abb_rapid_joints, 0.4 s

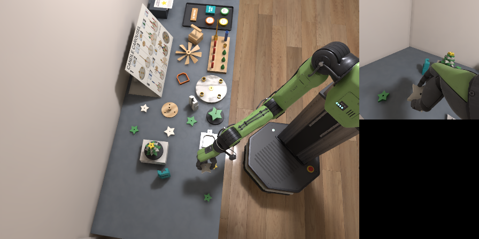R joints 17 5 94 -68 43, 613 -185 909, 23 33 -92, 83 -56 1, 22, tips 16 20 124, 16 70 125, 6 44 64, -10 42 57. Torso joints 778. Base. Camera 821 -23 2164, -19 -32 -93, -80 60 -4
MoveAbsJ [17.3,5.0,93.8,-68.1,42.5], vmax, fine, tool0;
g_MoveTo 21.6;
Set_thumb [15.5,20.1,124.4];
Set_index [15.6,69.6,125.3];
Set_middle [6.5,43.7,63.9];
Set_ring [-9.9,42.2,56.6];
Set_torso [778.3];
Set_base [0.0,0.0,0.0];

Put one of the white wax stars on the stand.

MoveAbsJ [12.4,4.2,108.3,-78.1,41.9], vmax, fine, tool0;
g_MoveTo 7.0;
Set_thumb [16.5,37.1,120.4];
Set_index [17.6,53.6,121.3];
Set_middle [6.5,44.5,63.1];
Set_ring [-9.9,42.3,56.3];
Set_base [0.1,0.0,0.0];
